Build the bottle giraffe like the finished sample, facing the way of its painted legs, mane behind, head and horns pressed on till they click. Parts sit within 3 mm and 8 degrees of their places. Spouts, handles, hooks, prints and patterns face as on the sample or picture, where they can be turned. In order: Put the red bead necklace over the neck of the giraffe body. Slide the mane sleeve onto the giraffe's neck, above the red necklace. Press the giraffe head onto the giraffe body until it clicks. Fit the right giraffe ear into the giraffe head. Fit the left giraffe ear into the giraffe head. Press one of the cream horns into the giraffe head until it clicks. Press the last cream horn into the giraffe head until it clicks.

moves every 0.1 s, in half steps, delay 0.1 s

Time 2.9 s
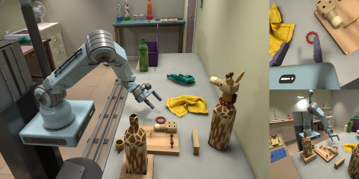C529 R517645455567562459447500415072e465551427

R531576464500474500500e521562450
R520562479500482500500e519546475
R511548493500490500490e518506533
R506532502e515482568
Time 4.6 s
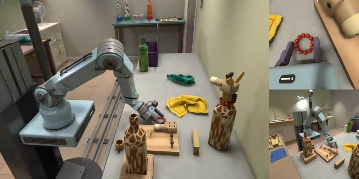C529 R522664449573562470462499407055e473560429

R499474497500502500500
R494456487500508500500
R488440473500514500500
R481426456500522500500
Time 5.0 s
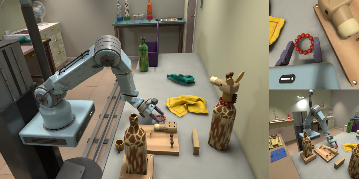C529 R522659448572562468460499408055e469555430

R474422445500524500500
R471418436500528500500
R471418436500530500500e426436495
R472418438500530500500e425440498
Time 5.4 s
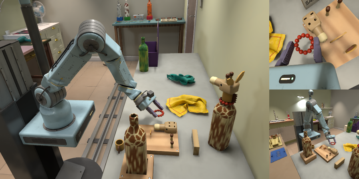C529 R517642436565561456444500417055e456540429

R471418436500530500500e422444506
R469418435500532500500e424448513
R470420438500532500500
R471420440500530500500
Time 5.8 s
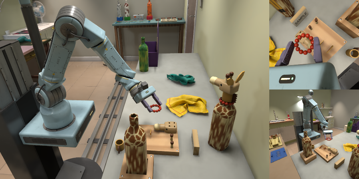C529 R510624422553561442427500432055e439527430

R470420438500530500500
R469418435500530500500
R469422435500530500500
R467430432500530500500
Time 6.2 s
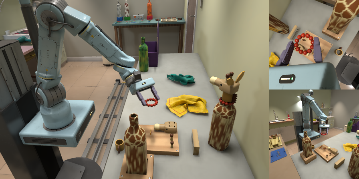C529 R503606409539561431413500450055e424519435

R464434425499532502500
R460444417499532502500
R457456412500534500500
R459472415500532500500e490502480
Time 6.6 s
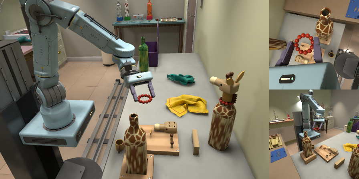C529 R495592392521562424404499472055e416516438

R462484422500528500500
R470494438500520500500
R483498463498512499500
R491500482
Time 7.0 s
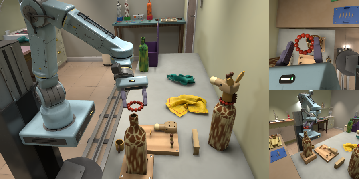C529 R486588375505562422400500493055e415517433

R497500495500502500500
hold
hold
R502512501
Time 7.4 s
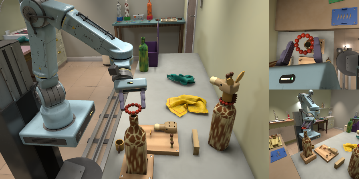C529 R486588374503562421400500495055e415517433

R500526500500502500500
R500532500
R499532502
R500536500
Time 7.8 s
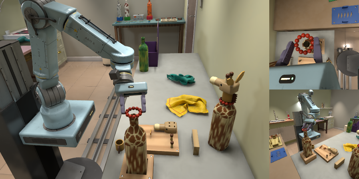C529 R486592374503562421400500496055e417518431

R500544500
R500548500
R500544500
R500532500
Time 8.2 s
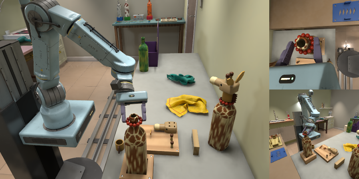C529 R486601374503562421400500496055e421520428

R500518500500500500511
hold
R500502500
hold
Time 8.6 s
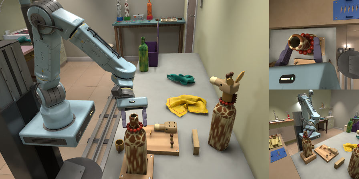C529 R486606374503562421400500496061e423521426

hold
hold
R496498501
R491494503
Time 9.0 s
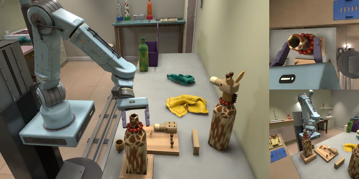C529 R486606374503562421400500496066e423521426

R491486522
R490486543
R482512561502502501500
R473546569504504501500e509502505
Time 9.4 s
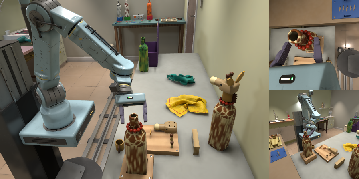C529 R484603379503562421400500496066e421519430

R469568568506506502500
R467580563506506500500
R468584559504506499500
R466584558504506501488
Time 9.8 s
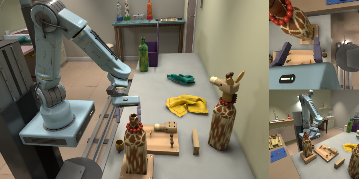C529 R477616393500564423400499499066e425521430

R466584558504506501500
R466584558504506499500e568542478
R469580555506504500500
R473572550506504502500
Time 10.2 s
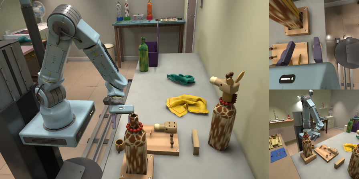C529 R470635406497566425400500504054e439528426

R479552539
R486534525502502501500
R492516510
hold
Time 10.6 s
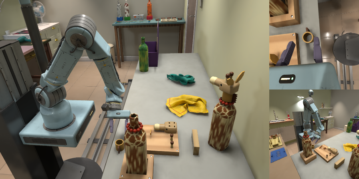C529 R465646415495568427400499505054e450537425

hold
hold
R503508491500502500500
R504518482500504500500
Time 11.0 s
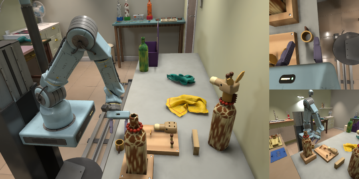C529 R465647415495568427400499506054e451537425

R504530474500504500500
R504538474500504500500
R506540483e530538474
R504538493501500498491
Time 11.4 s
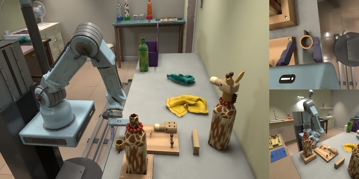C529 R466654410493568427400499509054e455542421

R503528499
R503518499500500500500
hold
hold
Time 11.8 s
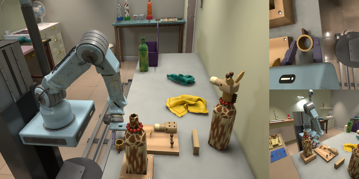C529 R467660409493569428400499509045e460548418

R501500503500500500489
hold
R500500500
R500500500500500500492
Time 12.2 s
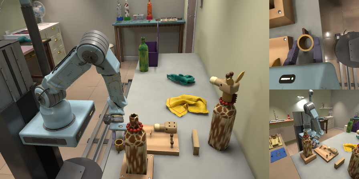C529 R467660410493569428400499509038e460549418

hold
hold
R500488500
R501474498500498500500
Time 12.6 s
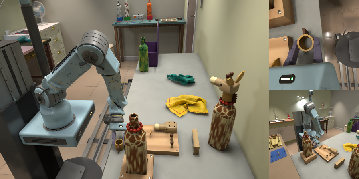C529 R467659409493569428400499509038e460549418

R504460495500490500500
R508448490500482500500
R512432483500474500500
R516420476500466500500
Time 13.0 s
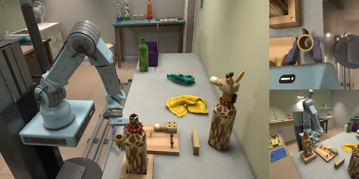C529 R468650408500569427400499499038e453540421

R517420474500462500500e401430518
R518426477498462499500
R518430478498464499500
R518430478500462500500
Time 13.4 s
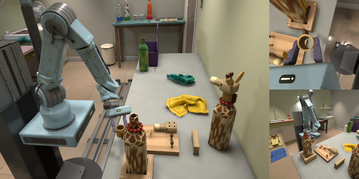C529 R472633403520568430404499471038e433525425

R516430478500464500500
R518428478500462500500
R517430480501462498500
R518432478503462499500
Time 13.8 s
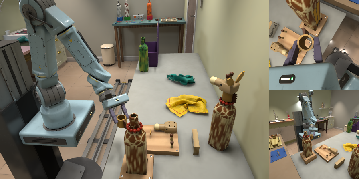C529 R476616397541568440418499443038e409514438

R520430479502464501500
R518428478500464500500
R518424477500462500500
R519424473500462500500
